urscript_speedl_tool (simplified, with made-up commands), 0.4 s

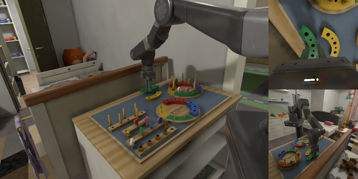R 59 397 935, 0 100 0, 31 0 -95, 29. Base. Camera 439, -3 39 92, 100 9 0

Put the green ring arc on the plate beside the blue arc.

speedl(in_tool([-0.003, 0.155, -0.067, 0.00, 0.00, 0.16]), a=5)
rq_move(255)
set_base([0.000, 0.000, 0.000])
